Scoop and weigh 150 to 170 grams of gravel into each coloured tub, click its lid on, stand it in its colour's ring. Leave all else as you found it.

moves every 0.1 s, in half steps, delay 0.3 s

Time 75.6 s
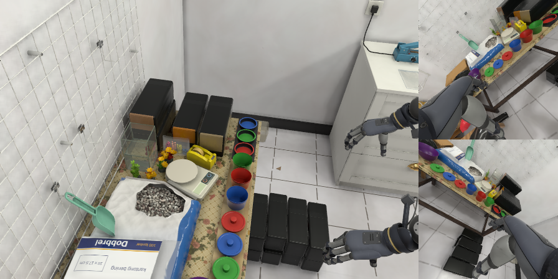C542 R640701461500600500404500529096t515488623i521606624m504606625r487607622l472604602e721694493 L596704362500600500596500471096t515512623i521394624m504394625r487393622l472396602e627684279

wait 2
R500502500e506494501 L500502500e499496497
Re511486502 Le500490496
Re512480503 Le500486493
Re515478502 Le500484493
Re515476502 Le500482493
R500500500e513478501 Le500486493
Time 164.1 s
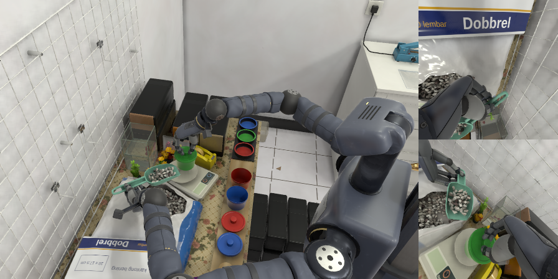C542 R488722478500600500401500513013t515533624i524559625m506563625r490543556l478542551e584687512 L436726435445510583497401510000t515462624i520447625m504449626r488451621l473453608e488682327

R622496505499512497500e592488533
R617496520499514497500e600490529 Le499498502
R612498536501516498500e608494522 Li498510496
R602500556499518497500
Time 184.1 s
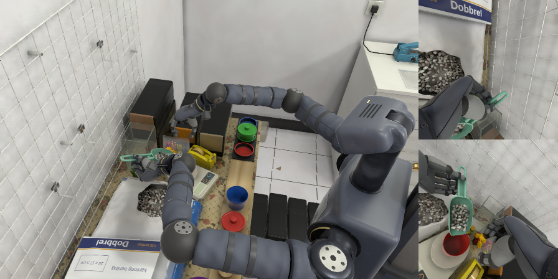C542 R481715493494600499401495515045t515517625i524576625m506576625r490540566l479539560e583687511 L442711456434502575539415536000t515461624i520447625m505449626r487451621l473453608e488673355

L510488506494500510500
L511488505495500509500
L511488505495500511500
L512486507494500513500
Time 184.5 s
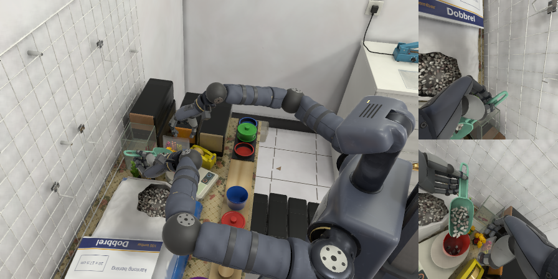C542 R481715494494600499401495515045t515517625i524576625m506576625r490540566l479539560e583687511 L444708457433500575546421541000t515461624i520447625m505449626r487451621l473453608e489672358

L514484508493500512500e507482519
L514482508492500514500
L512486507493500512500
L509492505496500507500
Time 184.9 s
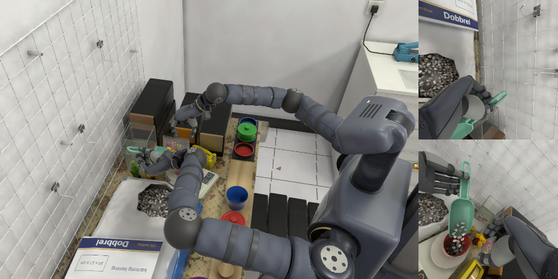C542 R481715493494600499401495515045t515517625i524576625m506576625r490540566l479539560e583687511 L446705459433498575552427545000t516461624i520447625m505449626r487451621l473453608e489670361

L503496502498500503500
hold
Lt501473488i500515493r501503499l499502499
hold
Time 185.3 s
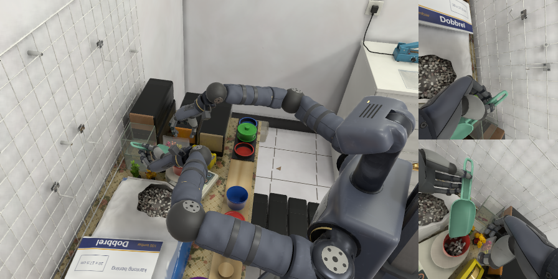C542 R481715493494600499401495515045t515517625i524576625m506576625r490540566l479539560e583687511 L449703460434497575557433548000t516461624i520447625m505449626r487451621l473454608e491667364

hold
L494492499500504500500i498511496
L483486497500510500500
L468484492501520503500
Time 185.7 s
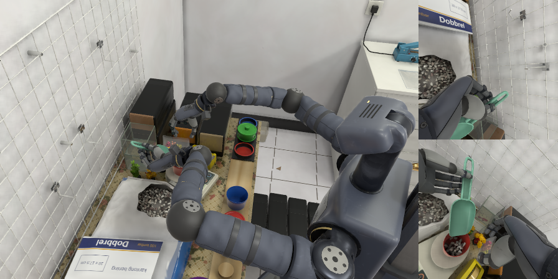C542 R481715493494600499401495515045t515517625i524576625m506576625r490540566l479539560e583687511 L449703460434497575557433548000t516462624i523447625m505449626r488451621l473453608e491667364

L455488489501530506500i497512495
L448496485500540507500
L448504482497546508500i498513494
L451510481497550508500i498515494
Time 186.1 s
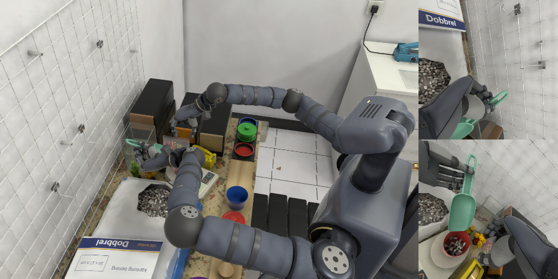C542 R481715494494600499401495515045t515517625i524576625m506576625r490540566l479539560e583687511 L444700460442496581563434541000t516461624i523447626m505449626r488451621l473453608e490667359

L455512482497550508500
L462514481498550511500e496530453
L469514481500550512500i500516492e497536463
L477516476502548513500
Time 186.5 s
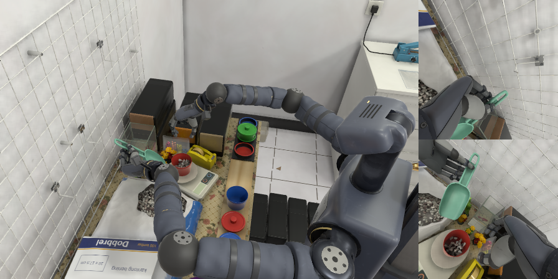C542 R481715493494600499401495515045t515517625i524576625m506576625r490540566l479539560e583687511 L435701457472494596576438518000t516461624i521446626m505449626r488451621l473453608e488669344

L482516475505546515500
L490524478505540515500i497510496r500504498l500503499e498522503
L498534480503532514500
L507540485504520512500
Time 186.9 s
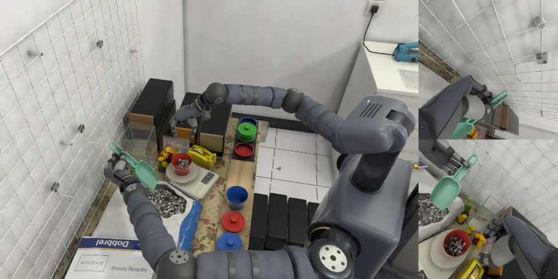C542 R481715493494600499401495515045t515517625i524576625m506576625r490540566l479539560e583687511 L430705452512493599583447486000t517462624i524448625m505449626r488451621l473453608e487677336

L512550488504508509500t499473487i497514494r501504498e500544493
L514550490e501532491
L514544492i498516493e500520496
L510542495497500493500
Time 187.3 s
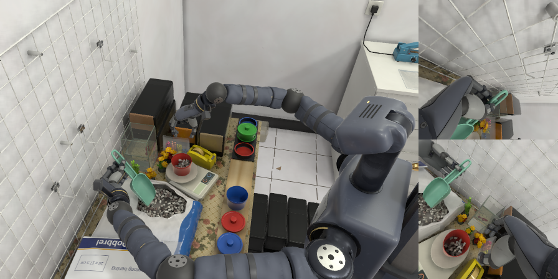C542 R481715494494600499401495515045t515517625i524576625m506576625r490540566l479539560e583687511 L431712449528492596584454471000t517461624i522446626m505449626r487452621l474454607e487682337

L503540495492500486500t499472487i499518492m500509495r501504498l501499501
L498536492491496480500l499498502
L497534486489492477500
L502530478490484478500i497516493r501504498
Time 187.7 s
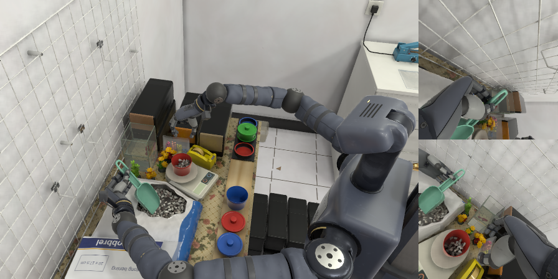C542 R481715493494600499401495515045t515517625i524576625m506576625r490540566l479539560e583687511 L433722447528492596583452471000t517461624i521446626m505449626r488453620l474455607e487686336

L509524470493478481500
L518520464494472487500
L524512465495472492500
L530506467498472496500
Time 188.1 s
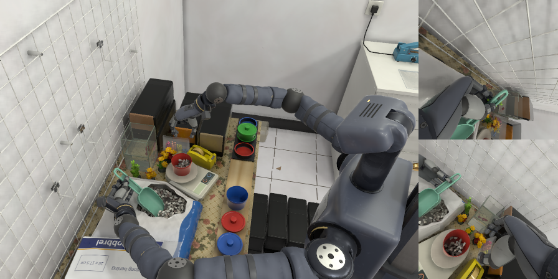C542 R481715494494600499401495515045t515517625i524576625m506576625r490540566l479539560e583687511 L433728444519495598576438482000t518461624i523446626m504450625r488453620l473453609e487683336

L533502469500474500500
L535500474500478500500
L537500485500484500500t497472486m500508495e526560474
L532506498501492498500e516540489
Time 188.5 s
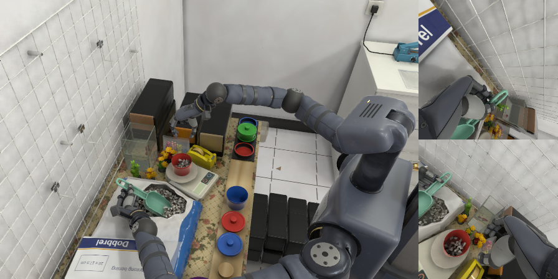C542 R481715493494600499401495515045t515517625i524576625m506576625r490540566l479539560e583687511 L437730437498497600574433499000t518461624i523446626m504450625r488453621l473453609e491695322

L523512505500500493500e506516499
L512520512500504486500t496472486m501506497e495496509
L505528515500506481500e490484513
L502530513500508481500
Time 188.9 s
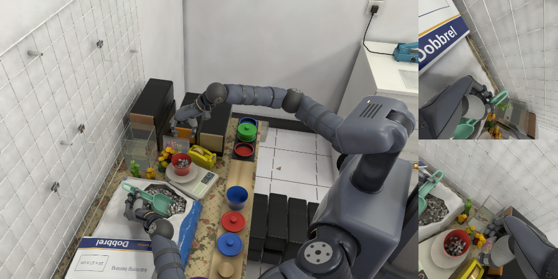C542 R481715493494600499401495515045t515517625i524576625m506576625r490540566l479539560e583687511 L443731434488497599572431507000t518461624i523446626m503450625r488453621l473453609e496708315

L501526510499506483500
L499520509498504485500m501506497r500503498l502501499
L497516508498502487500
L491512506501502484500
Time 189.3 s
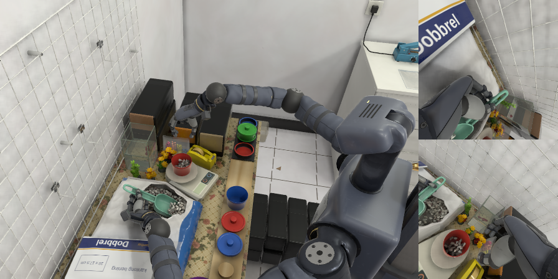C542 R481715493494600499401495515045t515517625i524576625m506576625r490540566l479539560e583687511 L443735436491499600564423505000t517461624i523446626m503450625r488453621l473453609e494705317

L484510507501500479500
L475508503502498478500
L468506499500494477500r502506497l501502499
L465508492500490477500
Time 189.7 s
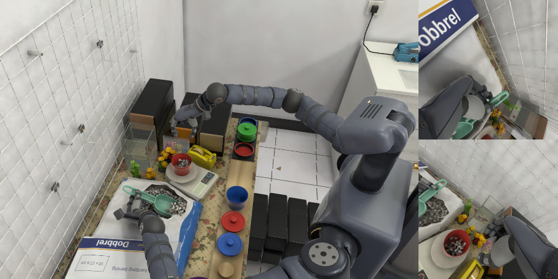C542 R481715493494600499401494515045t515517625i524576625m506576625r490540566l479539560e583687511 L442737437493502600553415506000t516462624i523448625m503449625r487451621l473452609e491697321

L467508489500488477500
L471508482501486475500
L473510479501486475500r500505497
L478510475502484473500
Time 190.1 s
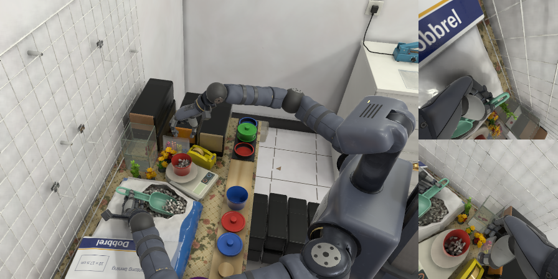C542 R481715494494600499401495515045t515517625i524576625m506576625r490540566l479539560e584687511 L436737437489504599539408508000t516462624i523448625m503449625r488451621l473451609e490694323

L485508472501482472500
L492506467501480472500
L498502468503480472500
L502498473506482468500
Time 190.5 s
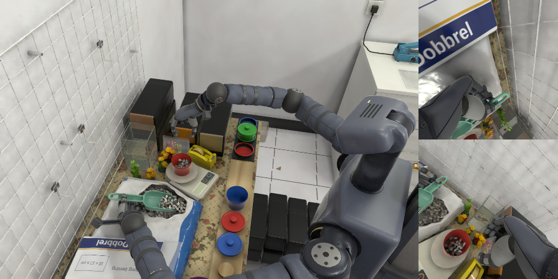C542 R481715494494600499401494515045t515517625i524576625m506576625r490540566l479539560e583687511 L431738431478507597518402511000t516462624i523448625m503450625r487451621l473452609e490694323

L504492482507486466500
L507488488509488466500e503494492
L511486493510488464500r502506497e501494494
L516486493509490463500e501496494
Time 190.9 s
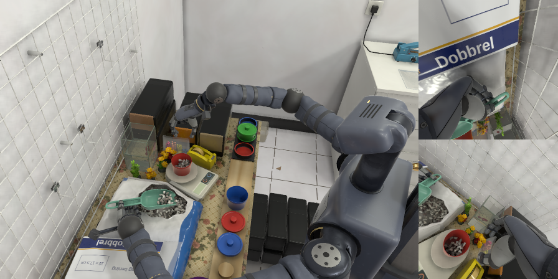C542 R481715493494600499401495515045t515517625i524576625m506576625r490540566l479539560e583687511 L431738426467510594494401509000t516462624i523448625m503449625r487451621l473452609e491692319

L522490495509492463500
L518488497509492470500
L515492498506494478500r501505497l502503499
L509494501503496488500
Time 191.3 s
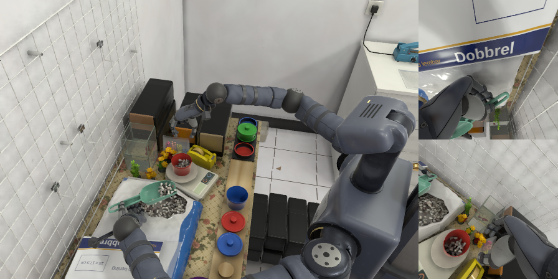C542 R481715493494600499401495515045t515517625i524576625m506576625r490540566l479539560e583687511 L434736424463513592471404502000t516462624i523448625m503449625r488451621l473451609e491692318

L502496504499498497500
L498492511496498510500i497515493r500504498
L498486518493494519500
L500480526489490529500
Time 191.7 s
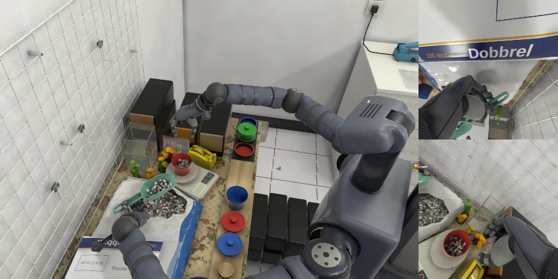C542 R481715493494600499401495515045t515517625i524576625m506576625r490540566l479539560e583687511 L437735424461514591458409496000t516462624i523448625m503449625r489451620l473452609e492692317

L499474532486488534500
L502472534485488535500
L507474535486490534500
L508478526490492527500
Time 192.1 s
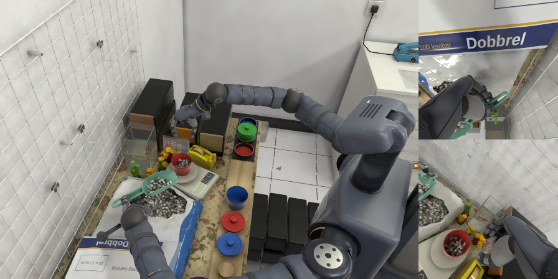C542 R481715493494600499401495515045t515517625i524576625m506576625r490540566l479539560e583687511 L436732428454513588473404501000t516462624i522448625m503449625r488451621l473452609e490687319

L506484518494494517500
L502492508496496510500
hold
hold
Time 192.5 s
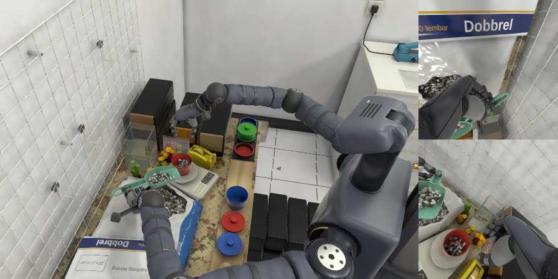C542 R481715494494600499401495515045t515517625i524576625m506576625r490540566l479539560e583687511 L437727434446510584495401509000t515462624i522448625m503449625r488451621l473452609e489680325

hold
hold
Lt497472487i498516492
L500498500
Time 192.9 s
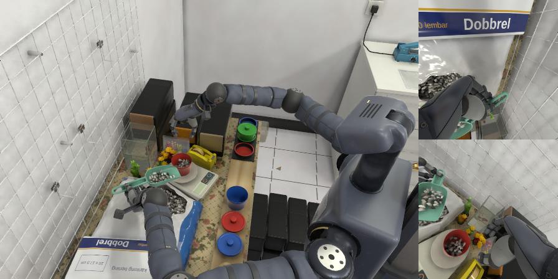C542 R481715493494600499401495515045t515517625i524576625m506576625r490540566l479539560e583687511 L437726435445509583498401510000t515462624i522448625m503449625r488451621l473452609e488680327

L501496506500498500500
L502494515499496502500
L503490530497494505500
L503486542495492509500e494486548
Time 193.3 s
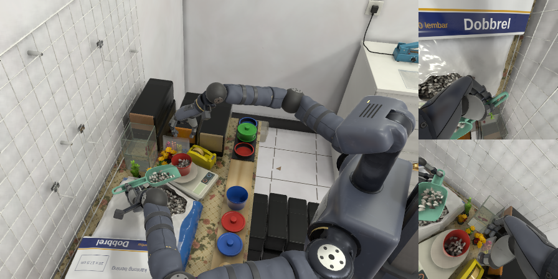C542 R481715493494600499401495515045t515517625i524576625m506576625r490540566l479539560e583687511 L437726435445510583498401510000t515462624i520448625m503449625r488451621l473452609e488680327

L503484551494490510500e493486564
L503482556491490511500
L505480553490490513500
L508478545491490515500
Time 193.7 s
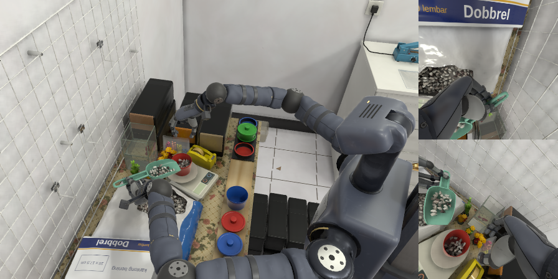C542 R481715493494600499401495515045t515517625i524576625m506576625r490540566l479539560e583687511 L437723443440509579503401514000t515462624i520447625m503449625r488451621l472452609e487678337

L511476532487494520500
L512472522485496524500
L515470514485498528500
L519472512485500528500
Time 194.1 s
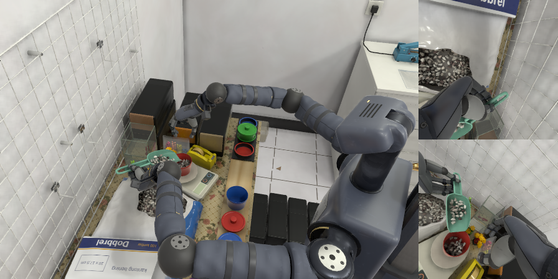C542 R481715494494600499401495515045t515517625i524576625m506576625r490540566l479539560e583687511 L438719453434508575511403521000t515462624i520447625m503449625r488451621l472452609e487677347

L518476509485500524500
L515476509486500522500
L514478508488500519500
L512484507492500514500
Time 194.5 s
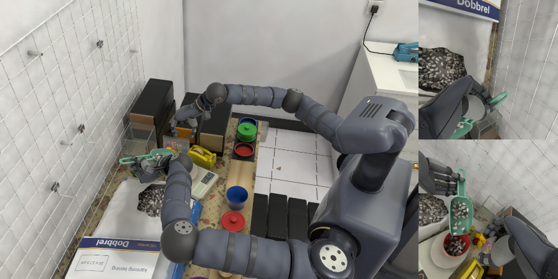C542 R481715493494600499401495515045t515517625i524576625m506576625r490540566l479539560e583687511 L441713456432504573531411533000t515462624i520447625m503449625r488451621l472452609e488673355

L509490505494500510500e505486515
L507490504494500510500
L508490503494500510500
L508492503494500510500
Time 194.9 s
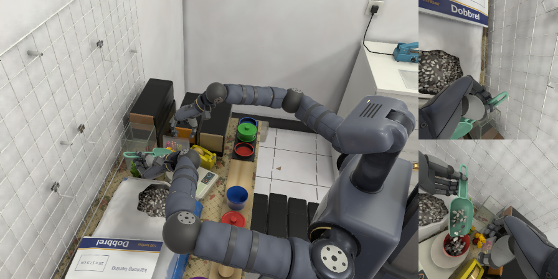C542 R481715493494600499401495515045t515517625i524576625m506576625r490540566l479539560e583687511 L443709457432501573541417539000t515462624i520447625m503449625r488451620l472452609e489671358

L509492505494500510500
L509490505494500510500
L510488506493498512500
L512486507492498514500
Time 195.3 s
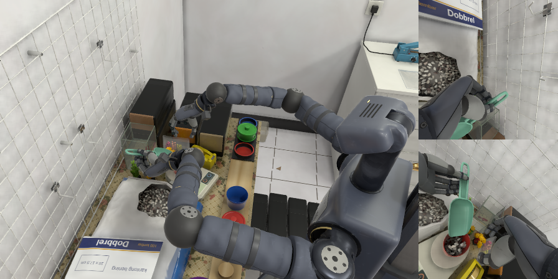C542 R481715493494600499401495515045t515517625i524576625m506576625r490540566l479539560e583687511 L445708458432500573547423543000t515462624i520447625m503449625r488451620l472453609e490668361

L514486508492500514500
L513486506492500514500
L510490504494500510500i500517492m502507496r501503499l501501499
L505494503499500506500
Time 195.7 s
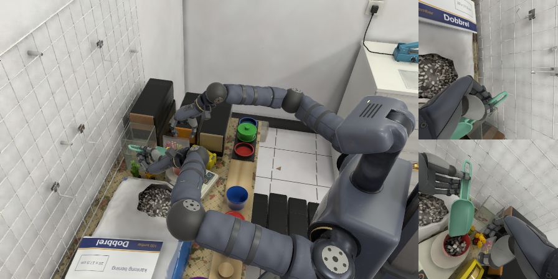C542 R481715493494600499401495515045t515517625i524576625m506576625r490540566l479539560e583687511 L447705459432498573553430548000t515462624i520447625m503449625r488451620l472453609e491667364

L502496501
L500498500500500500500
hold
hold
